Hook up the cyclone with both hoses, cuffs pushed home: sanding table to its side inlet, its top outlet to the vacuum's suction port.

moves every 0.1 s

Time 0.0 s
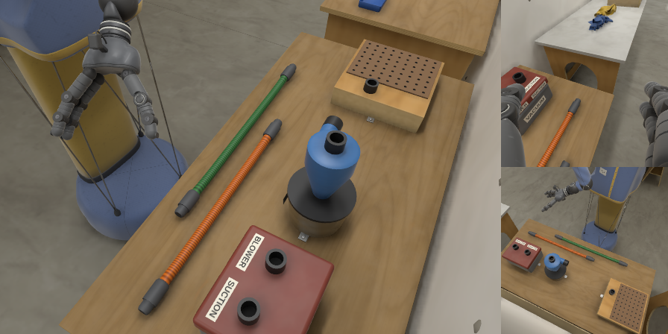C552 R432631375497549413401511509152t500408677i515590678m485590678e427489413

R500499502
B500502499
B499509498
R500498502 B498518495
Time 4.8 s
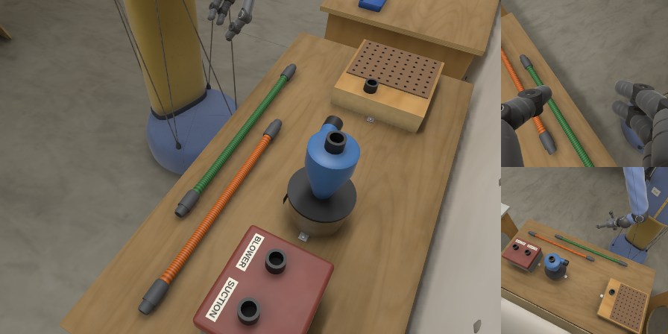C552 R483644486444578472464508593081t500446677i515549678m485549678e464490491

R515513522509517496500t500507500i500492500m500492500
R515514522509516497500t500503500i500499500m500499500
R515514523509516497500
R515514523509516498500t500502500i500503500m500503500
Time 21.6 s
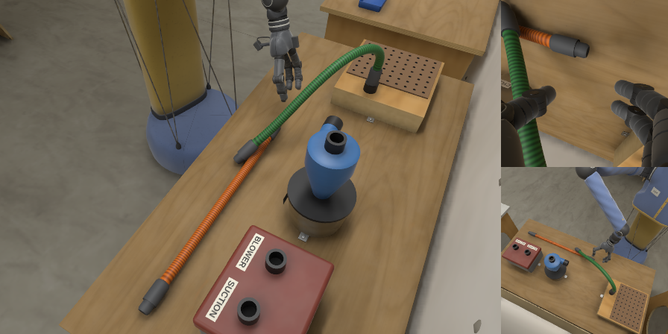C552 R528692475520590460536531588077t500450676i515549678m485549678e458544450

R459503470498489505500e450501476
R459503469498488505500e447501477
R460503469497488504500e444502478
R461503468496487503500e442504481
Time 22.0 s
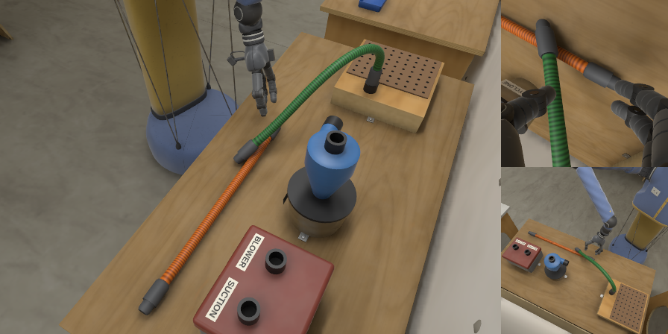C552 R510694461521589461517536592077t500450676i515549678m485549678e435544441

R460503468495485503500e438506483
R464504469494485503500
R469506470493485502500
R479509476494488501500
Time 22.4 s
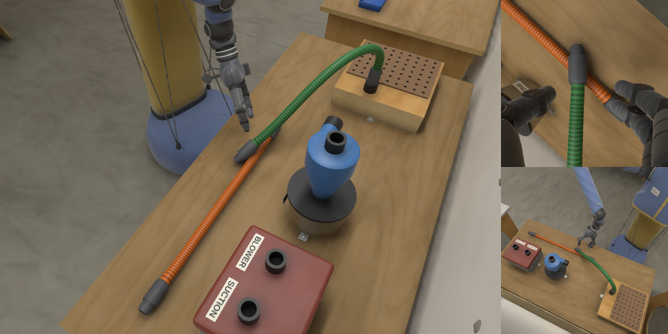C552 R495697447527587458495545589077t500450676i515549678m485549678e410547434

R489512482495492500500e460530490
R498510489497496500500e473528492
Re486515496
hold
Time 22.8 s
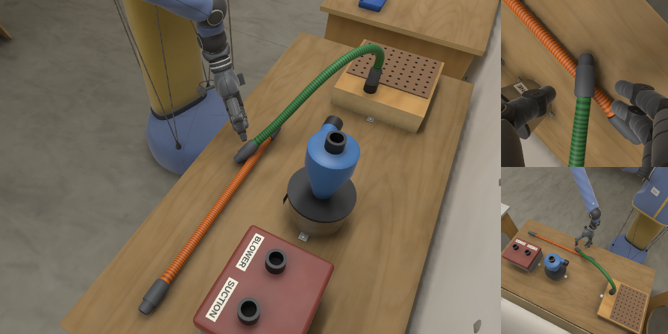C552 R494701442529586457490547588077t500450676i515549678m485549678e399556431

hold
hold
hold
R503508496t500505500i500495500m500495500e490519496
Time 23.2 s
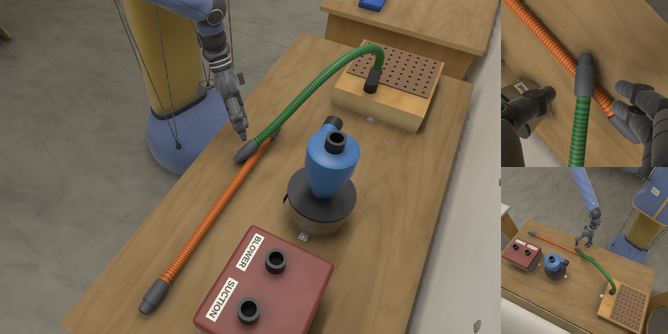C552 R494701442529585457490548587076t500450676i515549678m485549678e399556431

R507517491e487534494
R507522489t500505500i500495500m500495500e485540494
R508520490500499499500t500505500i500495500m500495500e484538495
R507517492t500505500i500495500m500495500e484536496
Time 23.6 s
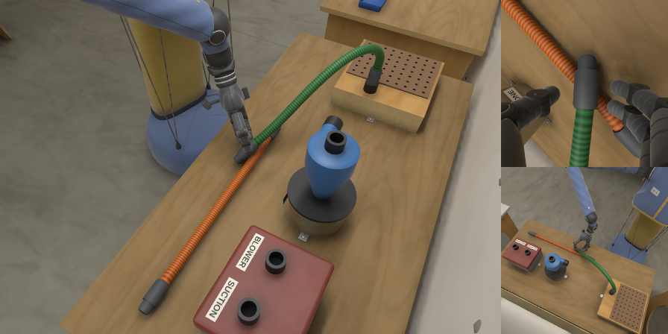C552 R498710437529586457490547588064t500456676i515543678m485543678e394570429

R505514494t500505500i500495500m500495500e485533497
R503507497t500505500i500495500m500495500e491519498
Rt500505500i500495500m500495500e494508499
Rt500505500i500495500m500495500
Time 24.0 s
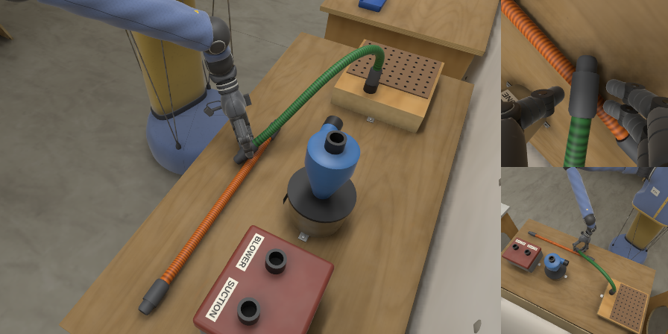C552 R499713436530585457490547588053t500462677i515537678m485537678e391578429

R500499502t500505500i500495500m500495500
Rt500505500i500495500m500495500
Rt500505500i500495500m500494500
Rt500505500i500495500m500495500
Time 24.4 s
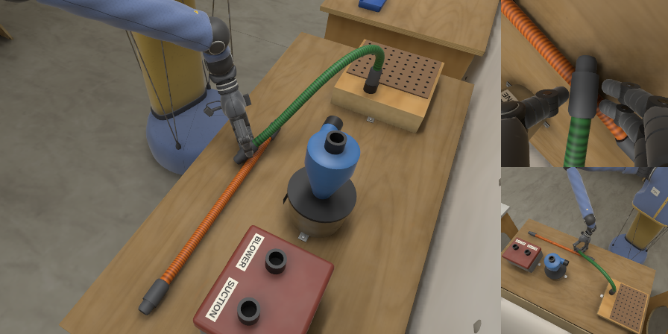C552 R499714436530585457490547588041t500468676i515532678m485531678e391579429

Rt500505500i500496500m500495500
Rt500505500i500496500m500495500
Rt500505500i500496500m500495500
Rt500499500i500495500m500499500
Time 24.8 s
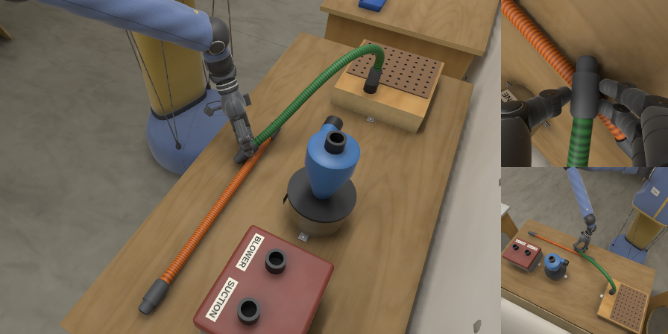C552 R499714436530585457490547588034t500472677i515528678m485527679e391579429

Rt500512496i500492498m500490497
Rt500525490i500483494m500481493
Rt500535483i500475490m500473489
Rt500533485
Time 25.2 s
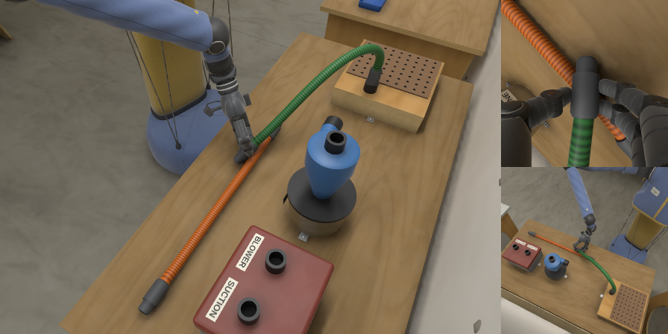C552 R499714436530585457490547588030t500474676i515527678m485526678e391579429

Rt500533485i500474491m500473490
Ri500474490
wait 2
R500487501499500500500e491503500
R501474501e486502500
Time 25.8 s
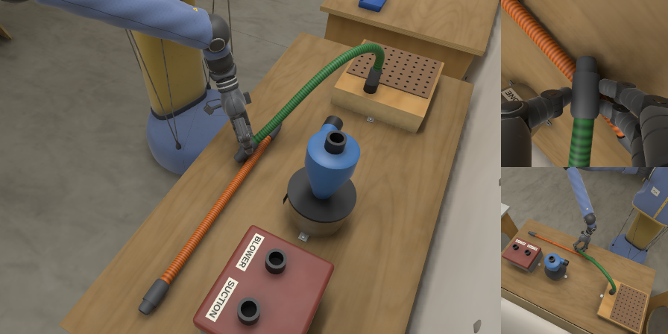C552 R499710436530585457490548587030t500474676i515527678m485526678e390579429

R503463503497498502500e496492500
R508457504495496503500
R517452505493495504500
R524454507492495505500e537469503
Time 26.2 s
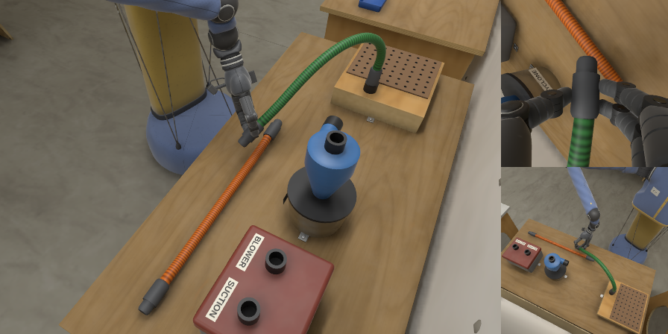C552 R504692437530583452483554583030t500474676i515527678m485526678e392572429

R530458508491495505500
R534462508491494505500e550467508
R538465508491494506500e556465512
R541467508490494506500e556470514
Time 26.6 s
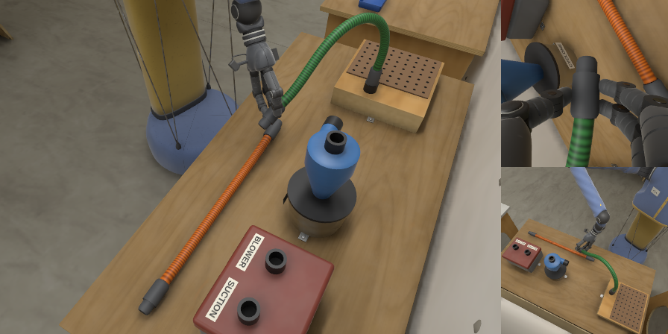C552 R519676439528579445471562573030t500474676i515527678m485526678e414557432

R545471508490493505500e555478516
R547473508490493505500e555482518
R548476507489493506500e554487519
R548479505489493506500e552489521
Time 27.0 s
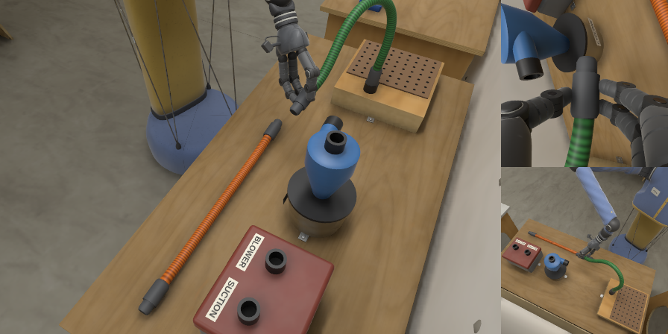C552 R539666441529572437459569560030t500474676i515527678m485526678e438548440

R549483502488492506500e550493522
R549485498487491506500e545496521
R542491491487491506500e536502517
R532496483488491506500e524505511
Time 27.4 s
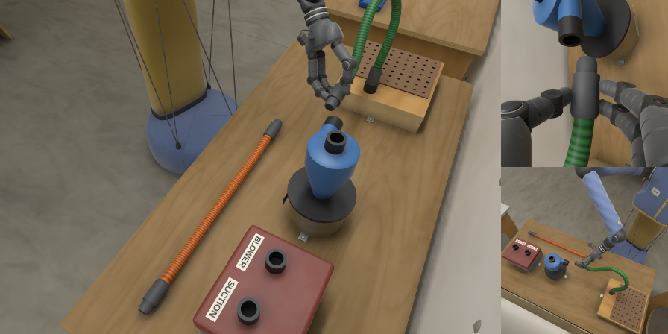C552 R557661439530564430447573544030t500474676i515527678m485526678e457545449

R516502479491493504500
R502504478495496502500
R496504486
hold
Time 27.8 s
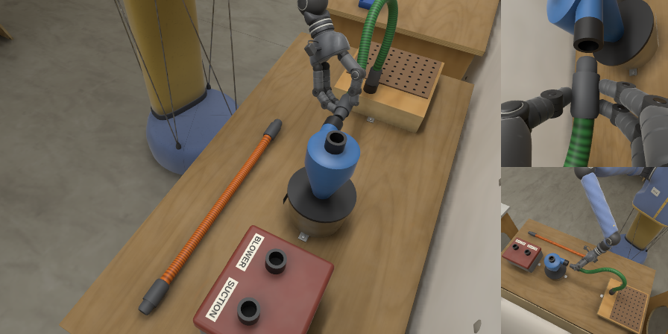C552 R560662430532560427441573534030t500474676i515527678m485526678e457547449

R500499502499500500500
hold
hold
R497499498498501501500
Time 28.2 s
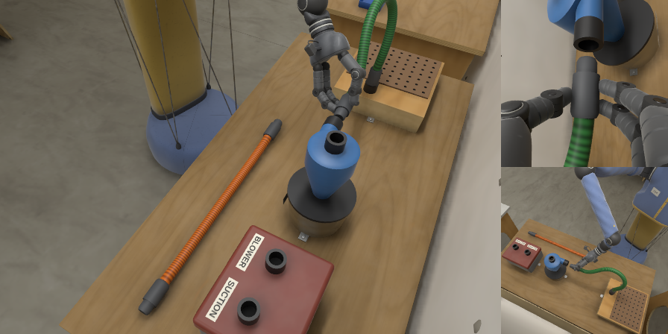C552 R561662430532559426441574533030t500474676i515527678m485526678e457547449

R495500494496502502500
R495500493
R495499494
R495498494
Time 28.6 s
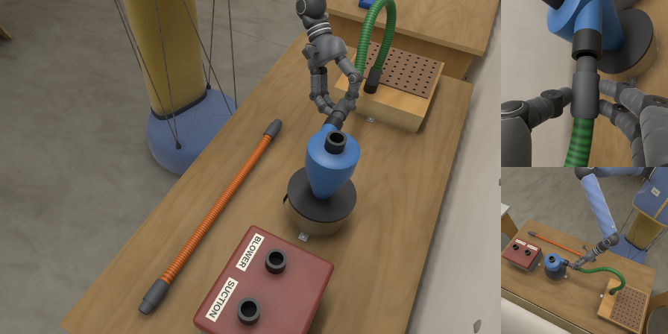C552 R558663427530558424441574532030t500474676i515527678m485526678e457547449

R495498494
R496498494
R497498495
R498498497
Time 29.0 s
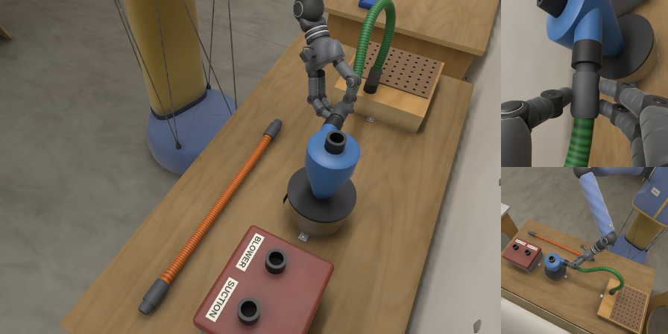C552 R556663423530558424441574532030t500474676i515527678m485526678e454547447

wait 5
R500498502
hold
hold
R498498498
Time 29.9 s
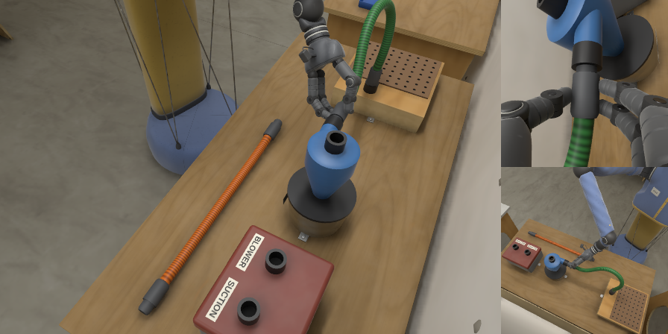C552 R556662423530558424441574532030t500474676i515527678m485526678e453547447

R495498493t500531486i500473489
R494499490
R495500491e494502497
R495500488
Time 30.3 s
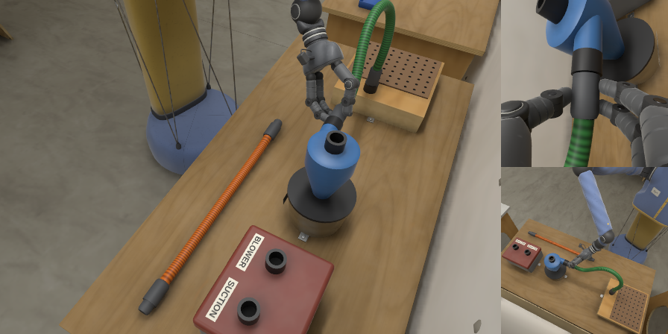C552 R555662421531558424441574532030t500474675i515527678m485526678e451547446

R495501485t500532485i500475490
R494501484
R494501484
hold
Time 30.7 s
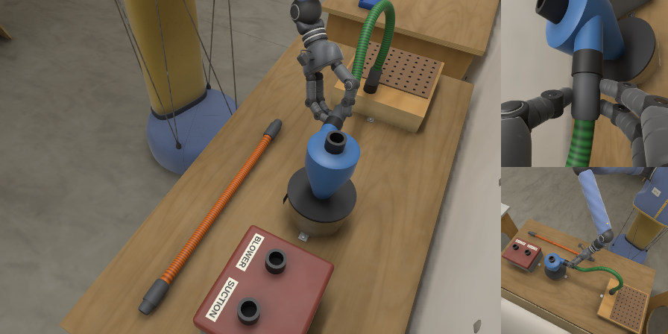C552 R555662420531558425440574532029t500475675i515528677m485527678e449547445

hold
R496501491
R498500497
R500499501
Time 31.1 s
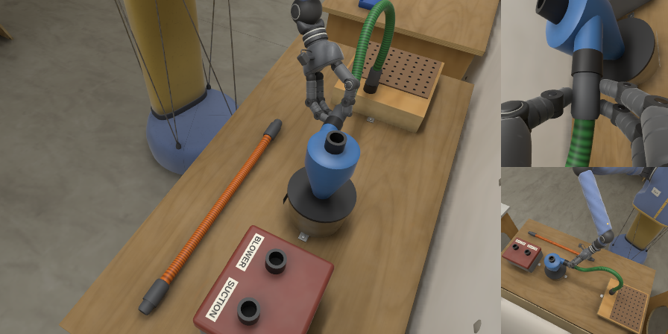C552 R555662421531558425440574532029t500475675i515527677m485527678e450547445

R500498504
R499498504
hold
R499498503499501500500
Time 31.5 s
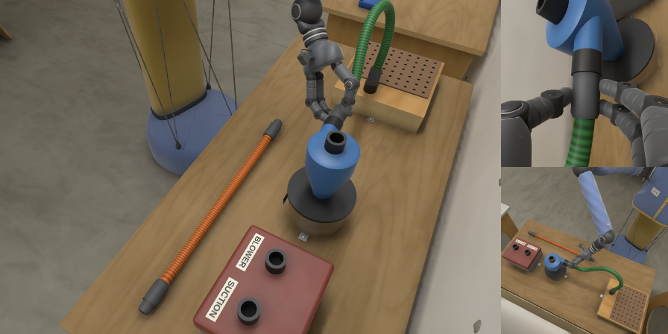C552 R555662421530558424441574532030t500475675i515527677m485526678e451547446

hold
hold
R499498503t500525490i500480494m500479493
R499498502t500509497i500493498m500493498
Rt500499500i500501500m500501500
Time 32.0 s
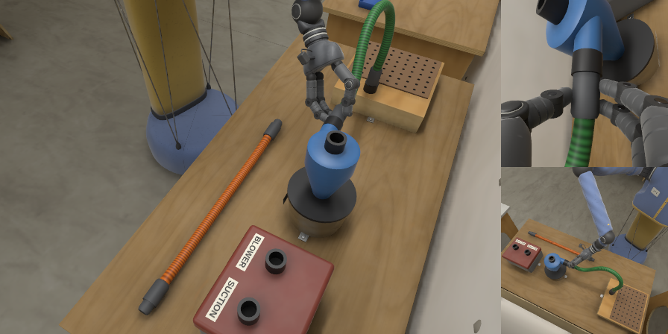C552 R555662421530558424441574532030t500474675i515528678m485527678e452547446

Rt500498500i500502500m500502500
Rt500497500i500503500m500503500
Rt500497500i500504500m500503500
Rt500486500i500512500m500513500
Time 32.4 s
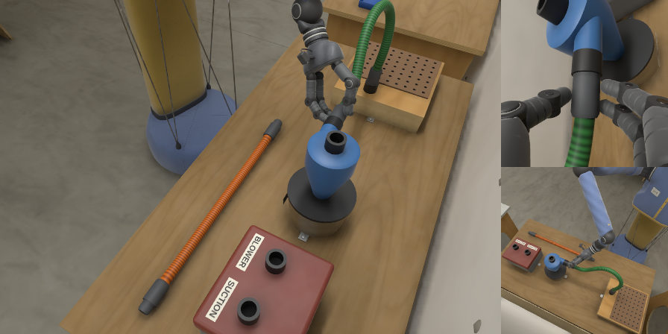C552 R555662421530557424441574532037t500471676i515531678m485530678e452547446

Rt500480501i500518500m500519500
Ri500515500m500516500
hold
R495493507t500496500
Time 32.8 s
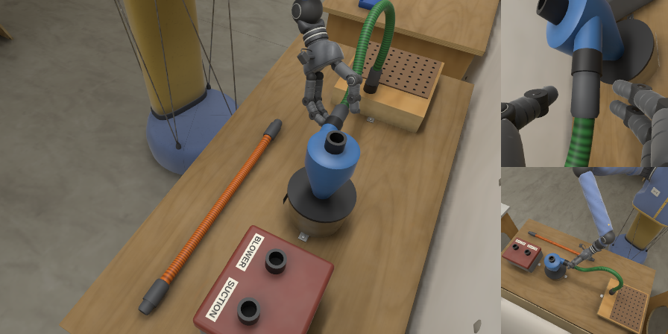C552 R555662421530557424441574532073t500452676i515547678m485547678e452547446

R490486514
R488481518e498487503
R488481518501502500500e500485505
R490484516503507500500e509483510
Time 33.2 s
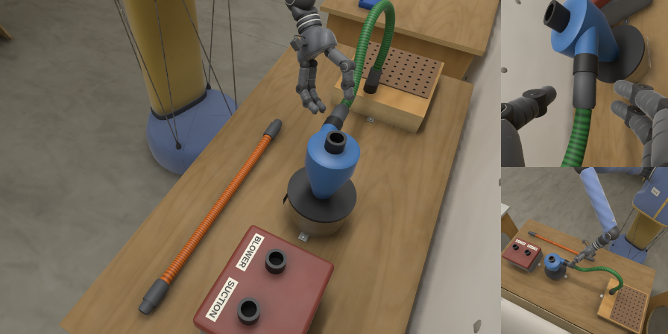C552 R550656427530558424441574533075t500450676i515548678m485548678e451541448

R492488513505512499500e519478518
R493490511506516499500e525473524
R493492511507518499500e526470528
R492494510508518499500e525469530
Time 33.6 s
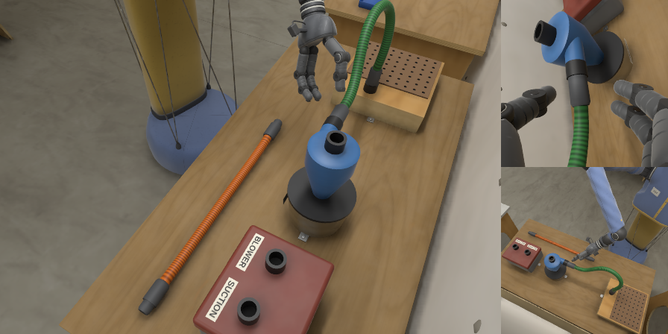C552 R546653432516564425452572551076t500450676i515548678m485548678e460529457

R491495509508518499500e522472529
R491497508508519499500e515485519
R491499507508518499500e511494511
R491501505509518499500e510494511
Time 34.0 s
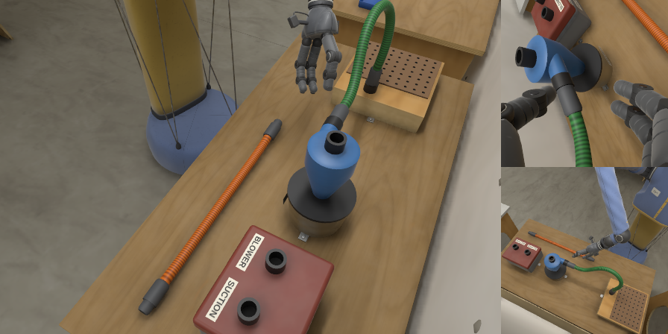C552 R542652435500571430468566567076t500450676i515548678m485548678e467520467

R492501505508518499500e507498506
R492502506508518499500e505505501
R491503505508518498500e506501504
R491504504508518498500e505501503
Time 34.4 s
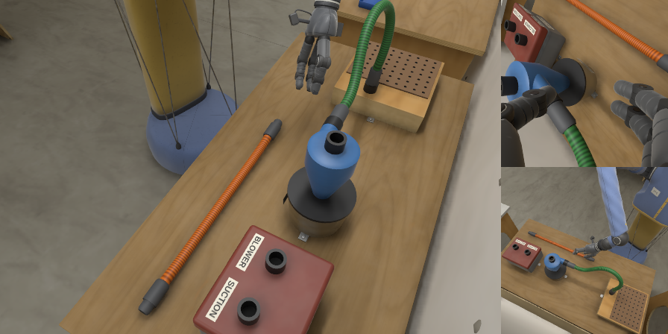C552 R538654437483580443492556582076t500450676i515548678m485548678e469519469

R492504505508517499500
R491507504508517499500
R491508503508518498500
R491507503508518498500e499509494
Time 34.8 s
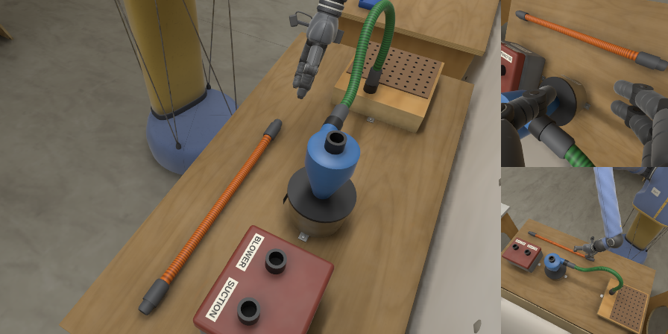C552 R533658438472587459517546587076t500450676i515548678m485548678e467523466

R491508503507517499500e502504499
R492507504507517499500e499510493
R492509503508518498500e493518485
R492509501508517498500
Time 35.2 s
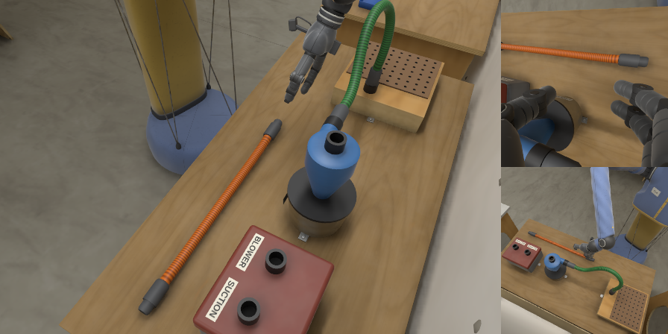C552 R530662440466591478541536584076t500450676i515548678m485548678e466526463

R490510501508517498500
R491510502508517498500
R491510502508518498500
R491511502508518499500
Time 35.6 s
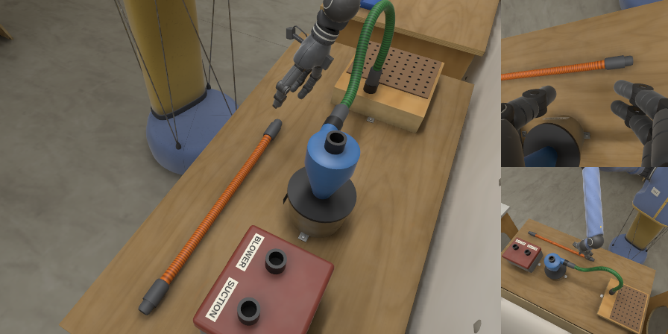C552 R526667440466594498563524574076t500450676i515548678m485548678e459534454

R491511502508517499500
R491512502508517498500e483522483
R491512502507517498500
R492513502508518498500
